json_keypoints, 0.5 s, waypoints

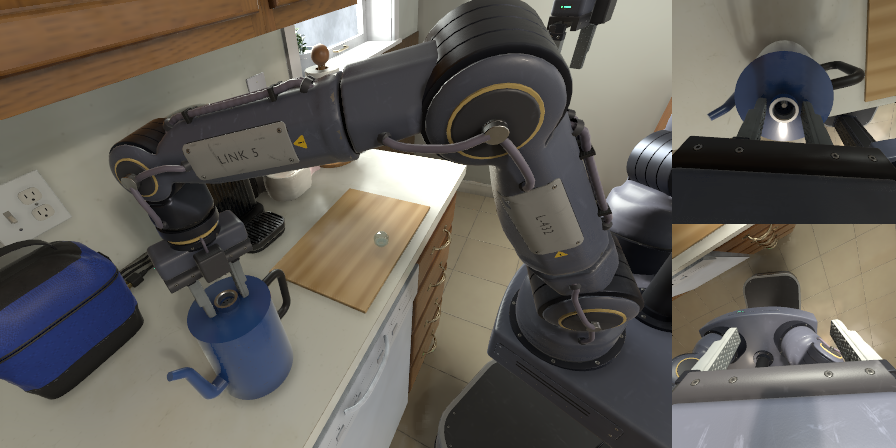R 268 -115 345, 0 0 -100, 0 -100 0, 110. L 374 574 184, 0 0 -100, 0 -100 0, 42. Base. Camera 2 613 549, 65 -44 -62, -62 -77 -11
{"right": {"points": [268.3, -115.0, 464.8, 268.1, -50.2, 344.7, 268.1, -180.2, 344.9]}, "left": {"points": [373.5, 573.1, 303.8, 373.7, 542.9, 183.6, 373.8, 604.4, 183.9]}, "base": [0.0, 0.0, 0.000]}

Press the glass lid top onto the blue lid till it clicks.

{"right": {"points": [268.3, -114.9, 464.8, 268.1, -50.0, 344.8, 268.1, -180.0, 344.9]}, "left": {"points": [374.6, 570.1, 323.4, 374.5, 533.1, 203.4, 374.8, 607.6, 203.5]}, "base": [0.0, 0.1, 0.000]}
